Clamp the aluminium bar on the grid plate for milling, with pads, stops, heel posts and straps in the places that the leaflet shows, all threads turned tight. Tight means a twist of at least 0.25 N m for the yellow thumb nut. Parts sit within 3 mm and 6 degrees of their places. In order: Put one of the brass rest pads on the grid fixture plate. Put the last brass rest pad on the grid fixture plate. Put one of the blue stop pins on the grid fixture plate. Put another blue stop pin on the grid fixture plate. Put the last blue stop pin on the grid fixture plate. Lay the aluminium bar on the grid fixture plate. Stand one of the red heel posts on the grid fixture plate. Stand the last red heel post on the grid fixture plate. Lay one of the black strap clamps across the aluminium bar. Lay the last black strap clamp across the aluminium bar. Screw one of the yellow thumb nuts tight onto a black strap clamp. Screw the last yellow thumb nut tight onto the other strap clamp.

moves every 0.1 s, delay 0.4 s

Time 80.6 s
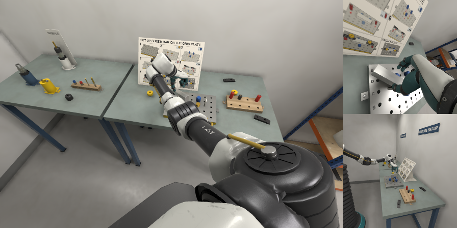C550 R516642418507599493575500566048t515516624i524578626m506578625r490540566l479539560e516599327 E465550

hold
R500506498
R500513498
R499518498
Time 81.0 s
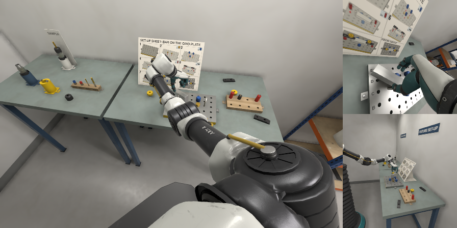C550 R516642418507600493575500566048t515516624i524578626m506578625r490540566l479539560e516599327 E465550

R499516499500500501500
R499513498
R500508498
R500504498
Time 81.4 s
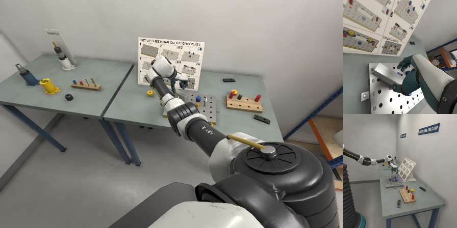C550 R516646418507599493575500566048t515516624i524578626m506578625r490540566l479539560e516599327 E465550

hold
hold
hold
Rt500512500i500488500m500488500
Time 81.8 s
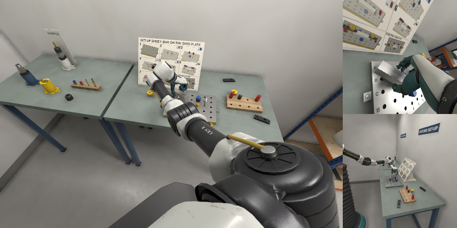C550 R516651418506600492575501566048t515516624i524578626m506578625r490540566l479539560e516599327 E465550

Rt500513500
Rt500512500i500487500m500488500
Rt500510500
Rt500504499i499496499m500497499
Rt501517494i499491496m499492496r500500498l500501498
Rt503528489i498485495m499486494r500500497l501500497
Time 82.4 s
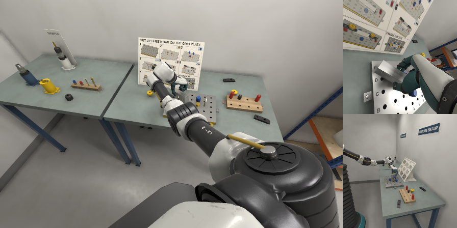C550 R516652418506600492575501566031t515524624i524570626m506570625r490540566l479539560e515599327 E465550

Rt503531488i498484495m499485494
Rt503531488i498483495m499484494r500500497l501501497
Rr500500497l501500497
hold
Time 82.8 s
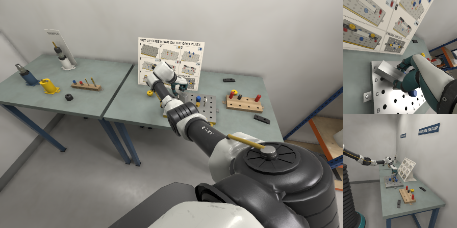C550 R516652418506600492575501566025t515527624i524567625m506567625r490540565l479539559e515599327 E465550

Ri497483494r500500497l500500498
hold
R500495498m500484493r500501497l500501498
R500484498
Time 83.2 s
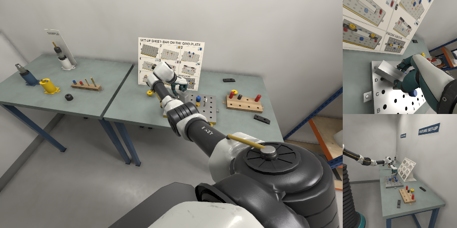C550 R516652418506600492575500566024t515527624i524566625m505566625r490540561l479539555e515599327 E465550

R500471498
R497457499501499500500r499501498l500501499
R493452497502498499500
R487456495505494498500
R481466493508491498500
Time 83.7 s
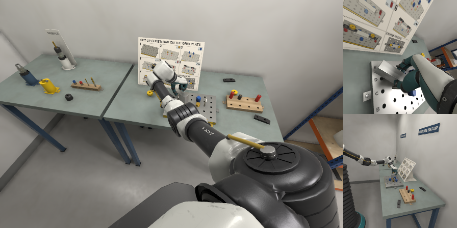C550 R515649418506600492575501566024t515527624i523566625m506566625r490541558l479540552e516600326 E465550

R477477491509488497500r500502499l500501499
R474480492510488497500
R471485491510488497500
R470489491511488498500
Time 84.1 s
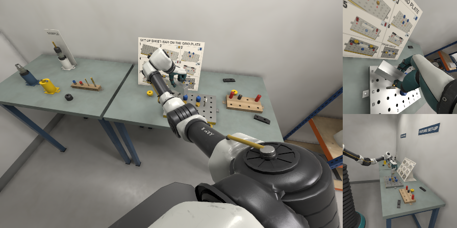C550 R512634417508600497571497570024t515527624i523566625m506566625r490542556l478541551e515600326 E465550

R469494490510488498500
R470497490510488498500
R469500490510488498500
R470503490511488497500
